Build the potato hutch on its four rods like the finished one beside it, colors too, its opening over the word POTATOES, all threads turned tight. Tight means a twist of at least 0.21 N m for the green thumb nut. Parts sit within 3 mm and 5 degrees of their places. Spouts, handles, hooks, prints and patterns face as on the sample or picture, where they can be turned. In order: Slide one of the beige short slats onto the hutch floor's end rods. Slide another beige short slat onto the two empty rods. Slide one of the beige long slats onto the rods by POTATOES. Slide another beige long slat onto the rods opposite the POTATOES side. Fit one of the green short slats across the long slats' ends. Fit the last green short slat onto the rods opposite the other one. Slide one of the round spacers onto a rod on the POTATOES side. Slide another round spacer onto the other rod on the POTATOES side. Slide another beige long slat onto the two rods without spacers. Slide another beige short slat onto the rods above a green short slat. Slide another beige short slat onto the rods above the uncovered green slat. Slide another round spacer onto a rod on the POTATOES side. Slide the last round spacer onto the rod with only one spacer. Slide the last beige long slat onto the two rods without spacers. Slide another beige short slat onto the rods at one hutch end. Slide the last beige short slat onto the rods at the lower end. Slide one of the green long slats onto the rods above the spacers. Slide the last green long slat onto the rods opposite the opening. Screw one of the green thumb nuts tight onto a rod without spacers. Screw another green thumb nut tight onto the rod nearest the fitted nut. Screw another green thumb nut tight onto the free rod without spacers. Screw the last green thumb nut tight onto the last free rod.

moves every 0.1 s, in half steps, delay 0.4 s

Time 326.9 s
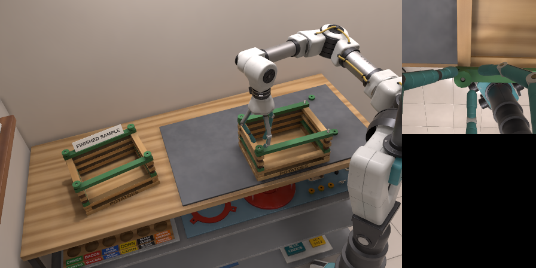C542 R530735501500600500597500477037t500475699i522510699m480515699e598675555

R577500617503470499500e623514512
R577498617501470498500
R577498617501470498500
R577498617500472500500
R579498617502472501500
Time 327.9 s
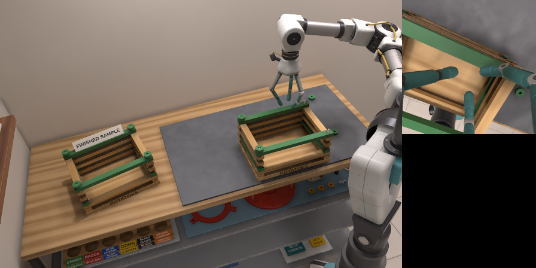C542 R562734551499600499598501518037t500476699i522512699m478513699e646682561

R569554603502474501500
R565572597502476501500
R562582594503476499500
R563586592503476499500
R563586592502476501500
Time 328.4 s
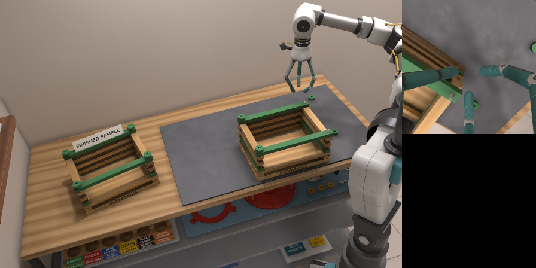C542 R578737575500600499593501537037t500476699i522512699m478513699e662684558

R563586590502478501500
R561586590502478501500
R556578581502480501500
R546568567503484499500
R533548546503488499500
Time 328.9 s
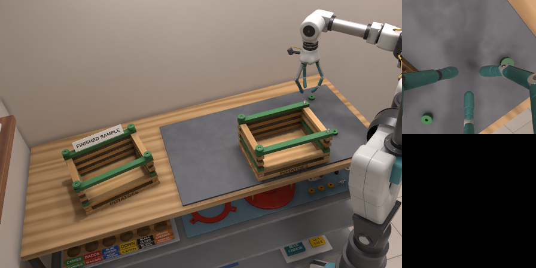C542 R591755596500600499585501553037t500476699i522512699m478513699e670689555

hold
R506508506
hold
hold
hold
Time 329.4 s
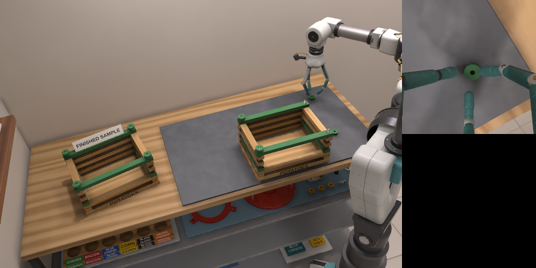C542 R601770611500600499578500563037t500476699i522512699m478513699e671693555

hold
hold
R499494497
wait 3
R499508496
R499520496
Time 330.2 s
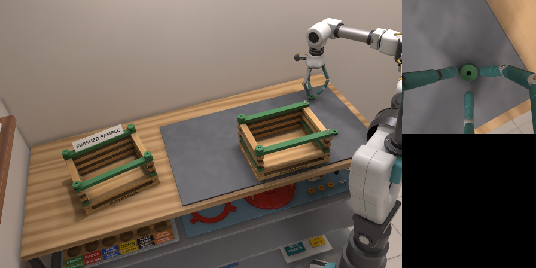C542 R602771612500600500578500563037t500476699i522512699m478513699e671693555

R499530496
R499532497
R501528498
R501522498
R501514498
hold
